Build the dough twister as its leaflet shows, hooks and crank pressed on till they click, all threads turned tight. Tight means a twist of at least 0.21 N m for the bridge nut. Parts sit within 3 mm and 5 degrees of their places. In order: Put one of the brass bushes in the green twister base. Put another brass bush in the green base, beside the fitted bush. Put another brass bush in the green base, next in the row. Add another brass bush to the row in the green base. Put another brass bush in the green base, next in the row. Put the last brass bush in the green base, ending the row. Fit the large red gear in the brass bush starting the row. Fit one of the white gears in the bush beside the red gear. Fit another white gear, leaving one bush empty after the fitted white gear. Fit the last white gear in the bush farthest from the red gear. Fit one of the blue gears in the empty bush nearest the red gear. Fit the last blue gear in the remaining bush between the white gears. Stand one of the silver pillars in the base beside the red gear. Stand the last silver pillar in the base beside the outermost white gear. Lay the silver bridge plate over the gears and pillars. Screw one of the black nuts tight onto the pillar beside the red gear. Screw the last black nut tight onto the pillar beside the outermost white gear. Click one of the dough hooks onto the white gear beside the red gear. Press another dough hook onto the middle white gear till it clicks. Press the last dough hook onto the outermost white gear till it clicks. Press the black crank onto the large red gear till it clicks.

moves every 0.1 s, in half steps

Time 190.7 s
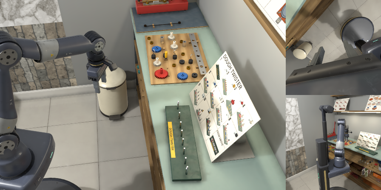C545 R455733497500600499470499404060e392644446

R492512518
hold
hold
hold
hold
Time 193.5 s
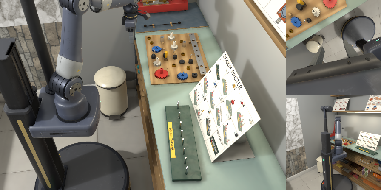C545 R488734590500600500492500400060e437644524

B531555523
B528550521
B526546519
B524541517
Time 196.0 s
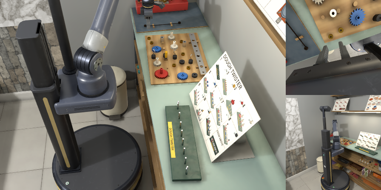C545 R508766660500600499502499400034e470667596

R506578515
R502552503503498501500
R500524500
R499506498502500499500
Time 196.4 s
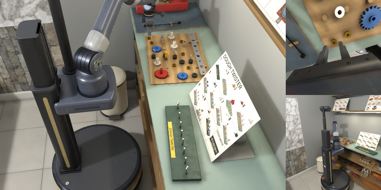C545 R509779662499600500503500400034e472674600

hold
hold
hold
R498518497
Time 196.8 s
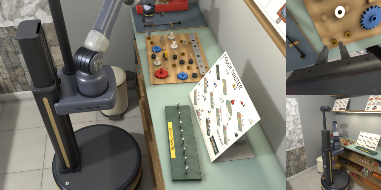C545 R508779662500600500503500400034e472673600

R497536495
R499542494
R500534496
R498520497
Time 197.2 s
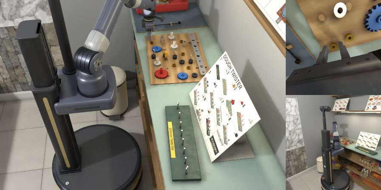C545 R508787662500600500503500400034e474677602

hold
R499498498
R499498498500500500483
hold
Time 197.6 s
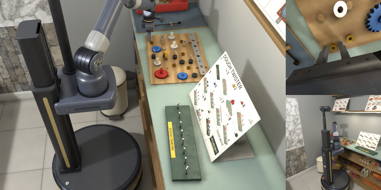C545 R508788662500600500503500400030e474677603

R499498498
hold
hold
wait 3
R500476496
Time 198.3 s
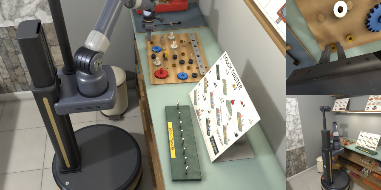C545 R508787662500600500503500400021e474677603

R500450493
R503426477
R507416457
R513426430
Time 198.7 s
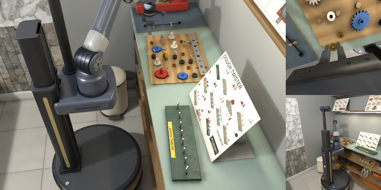C545 R510772655500600501503501400021e471668596

R515448410
R518472399
R519488397
R519496392
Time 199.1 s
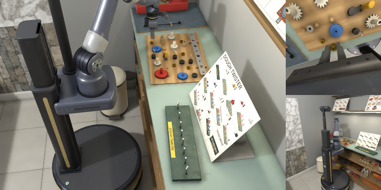C545 R514766634500600500503500400021e471657582

R519498392
R520498394
R520498394
R519498392
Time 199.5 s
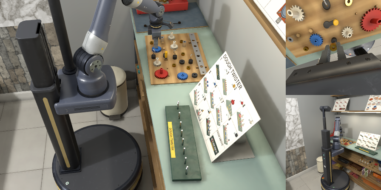C545 R518766611500600501503501400021e470651570

R520498394
R520498394
R520498394
R519498392
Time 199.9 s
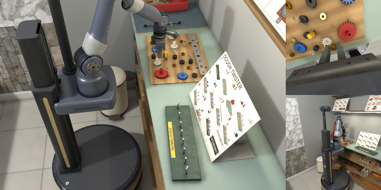C545 R522766588500600501503501400021e470647559

R520498394
R520498394
R520498394
R520498394
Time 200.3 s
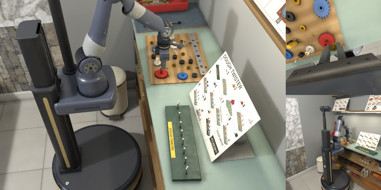C545 R527766565500600501503501400021e470645549

R520498394
R521498393
R521498393
R520498394
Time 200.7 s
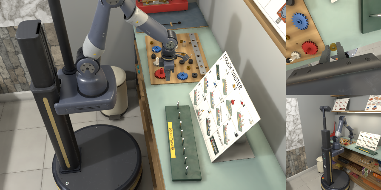C545 R531766542500600501503501400021e472645540

R521498396
R522498395
R521498393
R520498394
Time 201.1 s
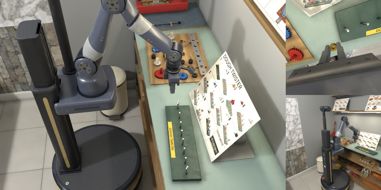C545 R535765519500600501503501400021e475647531

R521500396
R521504396
R519508401
R514514425
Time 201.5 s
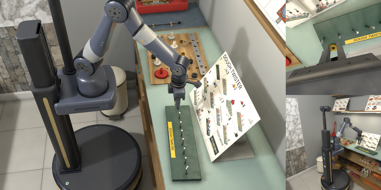C545 R540767497500600501503501400021e480651521

R510518453
R504512479
hold
hold
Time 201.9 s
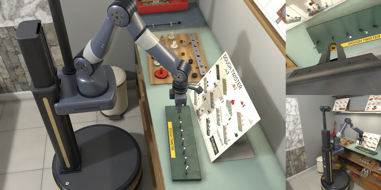C545 R541769493500600500503500400021e482653518

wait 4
R499500503
hold
hold
R498498501
hold
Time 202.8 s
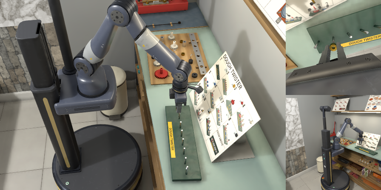C545 R541769494500600500503500400021e482653518

R500500500
R502506499
R503508498
R503508498
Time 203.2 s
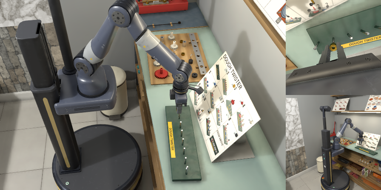C545 R541770493500600500503500400021e483654518

R504508500
R506508499
R503508498
R500510500
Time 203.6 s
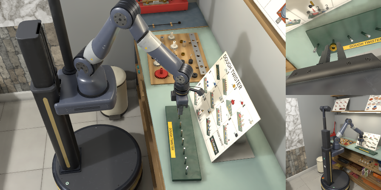C545 R542773493500600500503500400021e485655517

R498512501
R500510500
R499510498
R497510499
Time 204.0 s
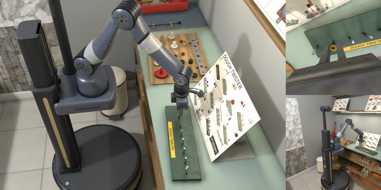C545 R542775493500600500503500400021e486656516

R498510501
R500510500
R500510500
R498510501
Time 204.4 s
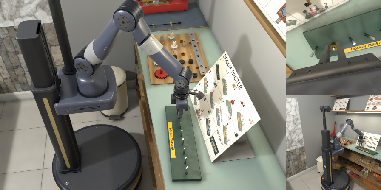C545 R542778493500600500503500400021e488657516

R498510501
R500510500
R499508498
R497508499
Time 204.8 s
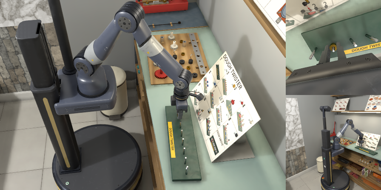C545 R542780493500600500503500400021e489658515

R498510501
R498510501
R500510500
R500510500
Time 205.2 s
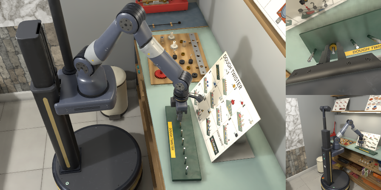C545 R542782493500600500503500400021e490659515

R500510500
R498510501
R498508501
hold
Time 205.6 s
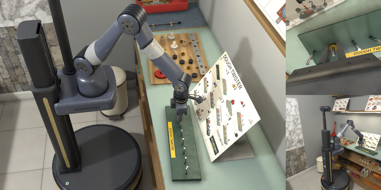C545 R542784493500600500503500400021e491661514

hold
hold
R499498498500500500511
hold
R498500501
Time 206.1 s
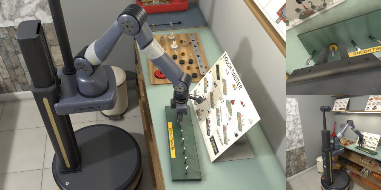C545 R542784493500600500503500400032e491661514

hold
R498486501
R497464499
R498438504
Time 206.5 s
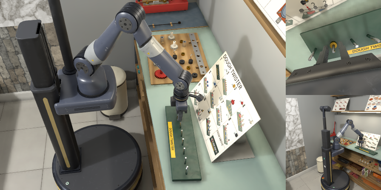C545 R542779493500600500503500400032e489659515

R497416511
R492424535
R484456569
R480486597
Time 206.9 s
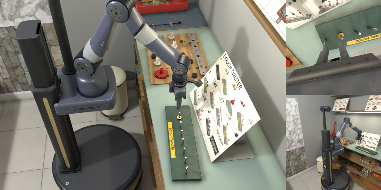C545 R540767504500600500503500400032e481651522

R479498604
R478500603
R478500603
R478502603
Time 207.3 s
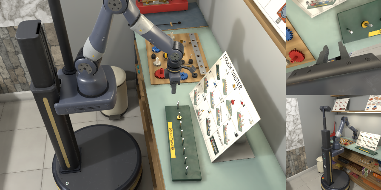C545 R536767527500600500503500400032e476648532

R478502603
R479502604
R479500604
R479502604
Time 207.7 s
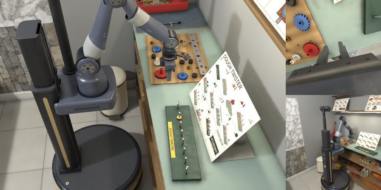C545 R531767550500600499503499400032e474646541

R478502603
R478502603
R479500604
R481500603
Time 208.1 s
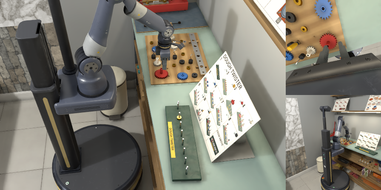C545 R527768572500600499503499400032e472646551

R480500602
R480502602
R481500603
R479500604
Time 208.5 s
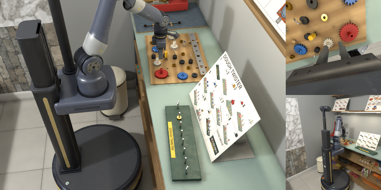C545 R522768595500600499503499400032e472648560

R479500604
R480502602
R480500602
R480500602
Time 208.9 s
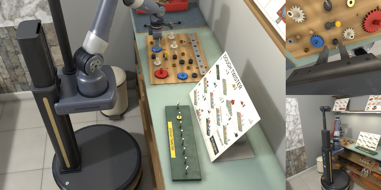C545 R518768618500600499503499400032e472652572

R480500602
R480500602
R478500603
R481510594
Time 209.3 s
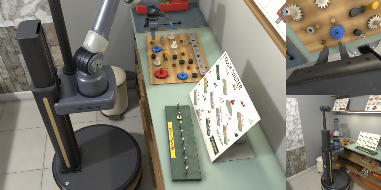C545 R514769640500600499503499400032e472659584

R484528581
R490542554
R495546524
R498534504
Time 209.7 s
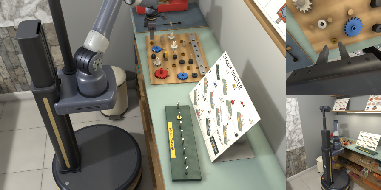C545 R512778650500600499503499400032e473667593

hold
hold
hold
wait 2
R500498496
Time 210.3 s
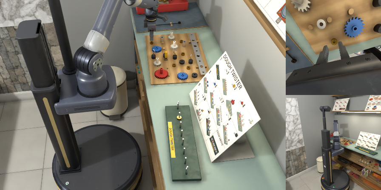C545 R512779650500600500503500400032e474668594

hold
hold
hold
R501518497
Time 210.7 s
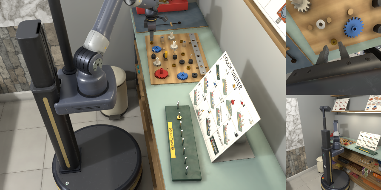C545 R512779650500600500503500400032e474668594

R501536495
R501540495
R501532497
R498520497
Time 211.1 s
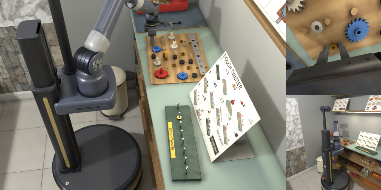C545 R512787649500600500503500400032e476672596

hold
R499498498
R499498498500500500485
hold
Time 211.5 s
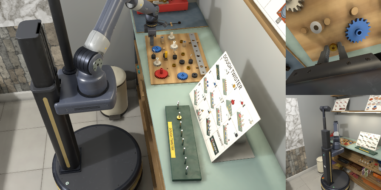C545 R512788649500600500503500400023e476672596

hold
hold
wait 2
R501474497
R500448493
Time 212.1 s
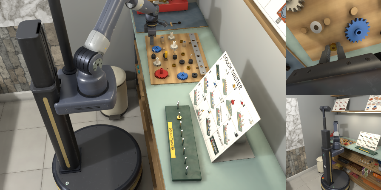C545 R512786649500600500503500400021e476671596

R502426476
R505418453
R512428429
R514450409
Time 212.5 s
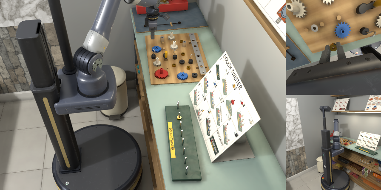C545 R514770640500600500503500400021e472660585

R517474398
R520490394
R519498392
R518500391
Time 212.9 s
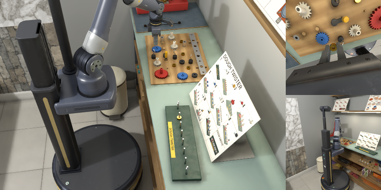C545 R518767618500600500503500400021e471652572

R517500393
R519500392
R519500392
R518500391
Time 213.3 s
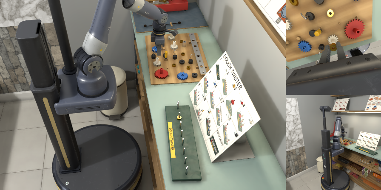C545 R522767595500600500503500400021e471648561

R519498392
R518498391
R519500392
R519500392
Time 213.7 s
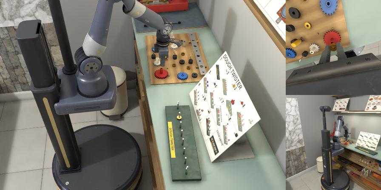C545 R526767571500600501503501400021e471646551

R518500395
R519500392
R519500392
R519500392
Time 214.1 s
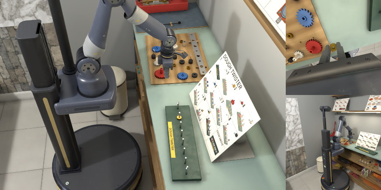C545 R530767551500600501503501400021e473646542

R519500392
R519498392
R520498394
R521500393
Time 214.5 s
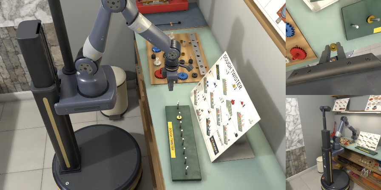C545 R534767525500600501503501400021e475647532

R521500393
R519500392
R520500394
R520500394
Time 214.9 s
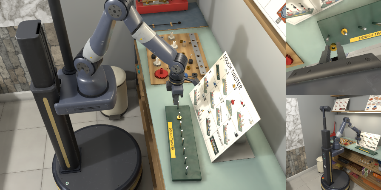C545 R538767502500600501503501400021e479651522

R520504394
R517508402
R513516426
R507518452
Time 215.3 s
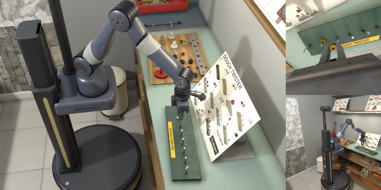C545 R542769483500600501503501400021e484656512

R504512479
hold
hold
R498498501
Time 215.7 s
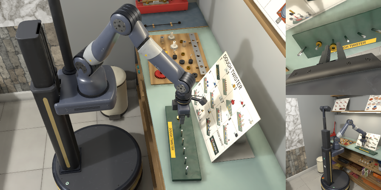C545 R543771478500600500503500400021e485658510

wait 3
R498500504
hold
R498498501
hold
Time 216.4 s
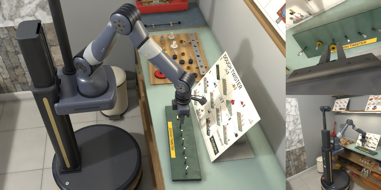C545 R542771479500600500503500400021e485658510

hold
R500502500
R500506500502500499500
R500508500
